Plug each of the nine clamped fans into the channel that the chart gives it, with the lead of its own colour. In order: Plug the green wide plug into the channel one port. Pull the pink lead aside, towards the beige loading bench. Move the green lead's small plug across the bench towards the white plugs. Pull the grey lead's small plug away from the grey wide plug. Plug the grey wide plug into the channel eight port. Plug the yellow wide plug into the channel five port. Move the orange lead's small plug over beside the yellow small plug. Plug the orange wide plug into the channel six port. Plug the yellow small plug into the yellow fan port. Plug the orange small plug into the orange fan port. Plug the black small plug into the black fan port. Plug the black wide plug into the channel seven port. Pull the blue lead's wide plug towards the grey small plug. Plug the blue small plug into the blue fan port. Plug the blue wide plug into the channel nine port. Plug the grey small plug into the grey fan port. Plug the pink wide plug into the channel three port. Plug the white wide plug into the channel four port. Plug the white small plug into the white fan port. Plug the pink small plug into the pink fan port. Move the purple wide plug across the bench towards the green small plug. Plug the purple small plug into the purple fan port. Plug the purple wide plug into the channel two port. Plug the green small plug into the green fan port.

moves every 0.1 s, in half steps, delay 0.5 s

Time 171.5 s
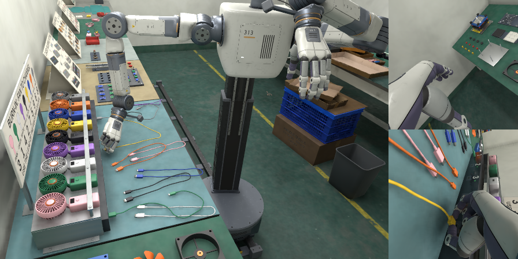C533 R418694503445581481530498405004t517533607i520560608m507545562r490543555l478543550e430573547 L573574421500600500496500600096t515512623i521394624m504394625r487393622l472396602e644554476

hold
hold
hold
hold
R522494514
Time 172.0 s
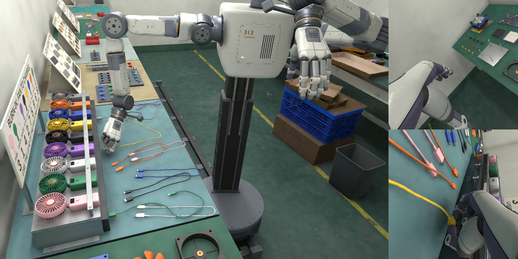C533 R418693503445581481530498405004t517533607i520560608m507546563r489543555l478543550e430573547 L573574421500600500496500600096t515512623i521394624m504394625r487393622l472396602e644554476

R544490528500498500500
R560488552500488500500
R558494567500478500500
R547512568500474500500t502510496r500500501l500499501
R531532555500478500500t502512494i501488493
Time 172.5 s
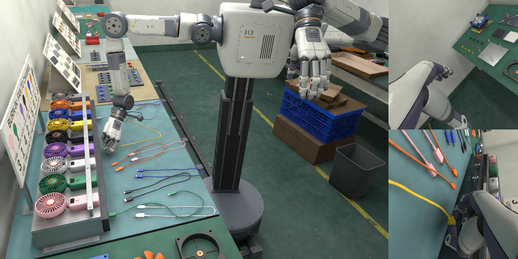C533 R418693503445581481530498405004t517533607i520560608m507546563r489543555l478543550e430573547 L573574421500600500496500600096t515512623i521394624m504394625r487393622l472396602e644554476

R506540527500486500500t503514493i502486491
R488534503t502510495i501490494r500500499l501500500
R484520491t501509496i502491495
R492508494
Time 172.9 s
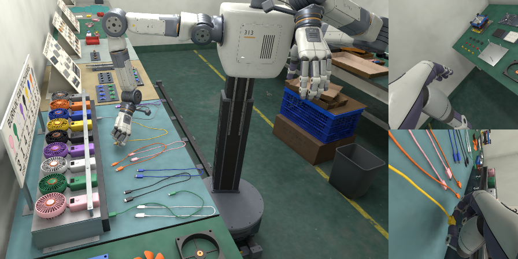C533 R429691513447581476539498408004t517533607i520560608m507546563r489543555l478543550e431571547 L573574421500600500496500600096t515512623i521394624m504394625r487393622l472396602e644554476

Rt501511496i502489494
Rt501513494i502487492
Rt502515493i503486491
R496504498t502518491i504483489
